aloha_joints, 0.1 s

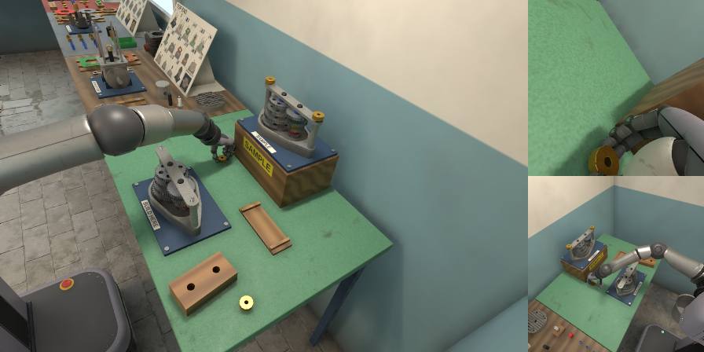R joints 104 10 47 65 88 33 -124, 653 0 16, 0 0 -100, 98 18 0, 23, tips 13 21 104, 20 57 105, 5 57 105, -8 34 49. Torso joints 662. Base. Camera 301 -685 636, 46 59 -67, 84 -54 10
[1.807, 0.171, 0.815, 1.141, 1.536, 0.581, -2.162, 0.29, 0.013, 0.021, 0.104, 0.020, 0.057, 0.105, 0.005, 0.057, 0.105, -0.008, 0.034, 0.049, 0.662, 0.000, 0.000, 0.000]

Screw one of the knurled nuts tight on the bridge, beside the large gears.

[1.814, 0.173, 0.819, 1.145, 1.542, 0.587, -2.168, 0.11, 0.014, 0.032, 0.102, 0.019, 0.050, 0.103, 0.005, 0.051, 0.103, -0.008, 0.035, 0.048, 0.662, 0.000, 0.000, 0.000]
